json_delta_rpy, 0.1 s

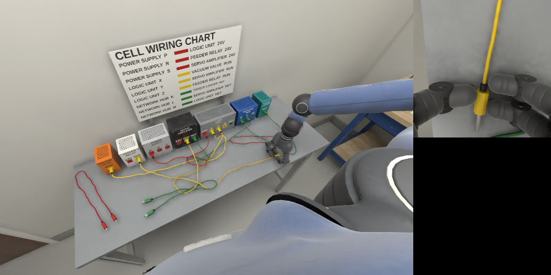R 421 -601 6, 0 -1 -100, 100 -2 0, 10, tips 0 -17 159, 15 16 160, -15 16 160. Base. Head -26 52. Camera 121 -43 829, 56 -27 -79, -44 -90 0

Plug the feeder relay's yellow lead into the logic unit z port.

{"arm": {"grip": 0.02, "thumb": {"thumb_x": 0.0, "thumb_y": 1.4, "thumb_z": 0.1}, "index": {"index_x": 0.0, "index_y": -1.5, "index_z": 0.1}, "middle": {"middle_x": 0.0, "middle_y": -1.2, "middle_z": 0.1}}}
